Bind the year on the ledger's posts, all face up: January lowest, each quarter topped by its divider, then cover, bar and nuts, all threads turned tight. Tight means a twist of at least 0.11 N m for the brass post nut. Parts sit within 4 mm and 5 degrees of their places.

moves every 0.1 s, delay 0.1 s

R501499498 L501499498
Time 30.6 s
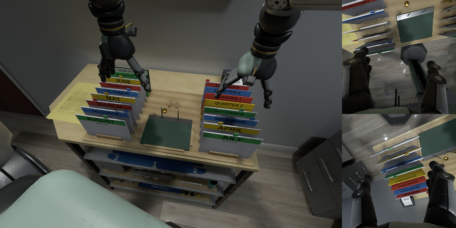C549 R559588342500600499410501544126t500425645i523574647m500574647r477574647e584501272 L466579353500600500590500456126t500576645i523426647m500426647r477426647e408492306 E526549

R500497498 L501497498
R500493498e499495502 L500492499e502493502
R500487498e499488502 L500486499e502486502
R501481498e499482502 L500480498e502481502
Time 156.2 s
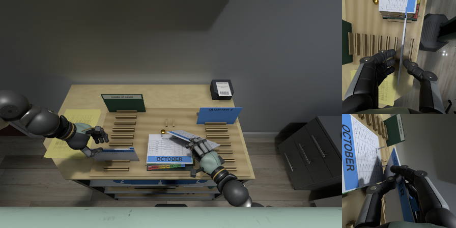C555 R522656319451519585511405528000t500498641i523492639m500512648r477503645e623610232 L431650317530595511503511401017t500518645i523484646m500484646r477484646e359569256 E500555

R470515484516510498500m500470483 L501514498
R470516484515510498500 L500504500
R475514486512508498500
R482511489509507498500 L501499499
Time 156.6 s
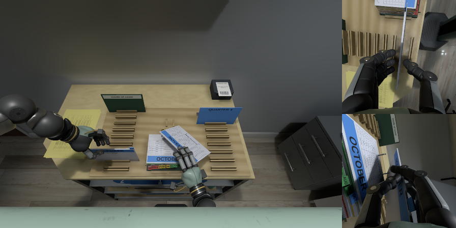C555 R509662313464499593510401503000t500497641i523492639m500512648r477503645e600627222 L431655317529595511503510401017t500518645i523484646m500484646r477484646e360572257 E500555

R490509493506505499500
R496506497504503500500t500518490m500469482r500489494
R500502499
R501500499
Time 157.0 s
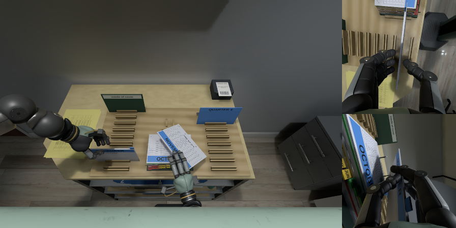C555 R505665311471491595508401493000t500497642i523492639m500512648r477503645e586632219 L431655317529595511502510401017t500518645i523484646m500484646r477484646e361572257 E500555

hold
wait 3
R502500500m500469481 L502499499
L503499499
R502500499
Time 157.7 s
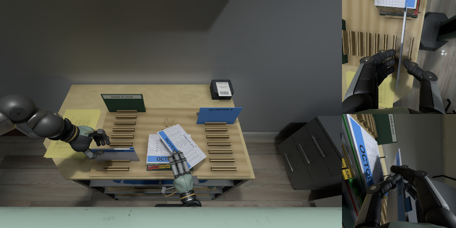C555 R505666311470491595508401493000t500497642i523492639m500512648r477503645e586632219 L431655317529595511502510401017t500518645i523484646m500484646r477484646e361572257 E500555

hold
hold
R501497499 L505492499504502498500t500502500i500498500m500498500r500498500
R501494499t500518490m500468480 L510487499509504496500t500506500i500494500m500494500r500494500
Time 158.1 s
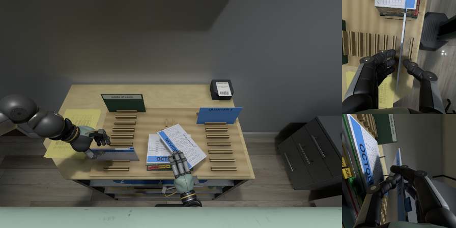C555 R506666311470491595508401493000t500496642i523492639m500511648r477503645e586632219 L431655317529595511502510401017t500518645i523484646m500484646r477484646e361572257 E500555

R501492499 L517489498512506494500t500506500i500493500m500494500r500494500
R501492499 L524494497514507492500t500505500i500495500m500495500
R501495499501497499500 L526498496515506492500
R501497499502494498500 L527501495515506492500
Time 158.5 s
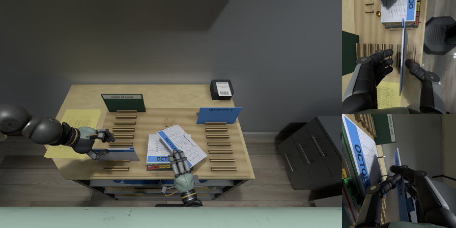C555 R506663311470491595508401494000t500497642i523492639m500511648r477503645e588632219 L438651317539589523496526404028t500523645i523478646m500478646r477478646e358567252 E500555

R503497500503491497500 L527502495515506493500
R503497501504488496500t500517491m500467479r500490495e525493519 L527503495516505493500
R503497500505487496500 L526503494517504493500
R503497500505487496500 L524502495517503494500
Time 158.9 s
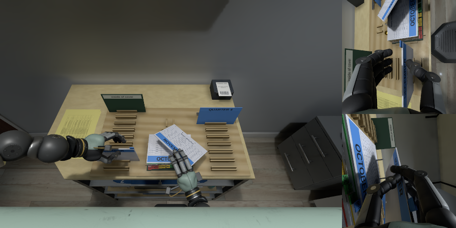C555 R506662311458489590505401490000t500497642i523492639m500511648r477503645e596629224 L450652315550578538492548413030t500525645i523477647m500477646r477478646e357566247 E500555

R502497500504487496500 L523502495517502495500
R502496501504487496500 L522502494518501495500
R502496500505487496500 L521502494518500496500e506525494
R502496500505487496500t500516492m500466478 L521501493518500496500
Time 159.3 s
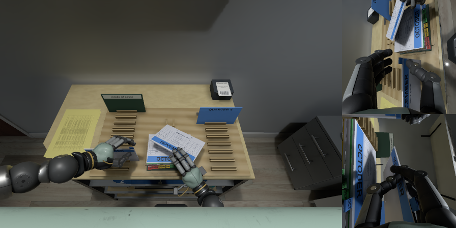C555 R506661311441487579501401485000t500497642i523492639m500511648r477503645e606625232 L460653313558562553494569428030t500525645i523477647m500477646r477478646e358572243 E500555

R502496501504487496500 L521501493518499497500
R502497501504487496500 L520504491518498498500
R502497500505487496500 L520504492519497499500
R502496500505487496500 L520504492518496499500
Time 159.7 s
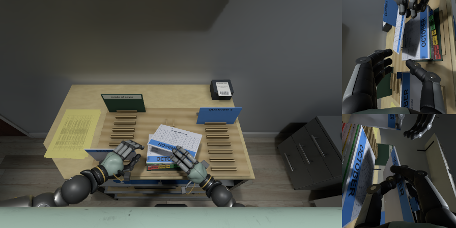C555 R506660311425487565499402479000t500497642i523492639m500511648r477503645e614619240 L469654310560543568498585448030t500525645i523477647m500477646r477478646e363587239 E500555

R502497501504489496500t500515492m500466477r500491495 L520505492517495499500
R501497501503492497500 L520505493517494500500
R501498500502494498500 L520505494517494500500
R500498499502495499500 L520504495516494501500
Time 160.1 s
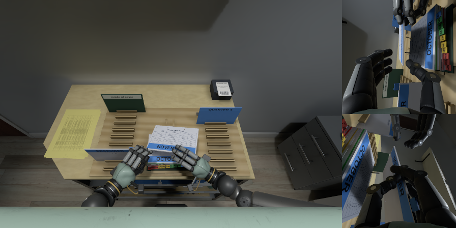C555 R506659312415488552497404473000t500497642i523492639m500511648r477503645e618614247 L477656308555522581502596472030t500525645i523477647m500477646r477478646e374605232 E500555

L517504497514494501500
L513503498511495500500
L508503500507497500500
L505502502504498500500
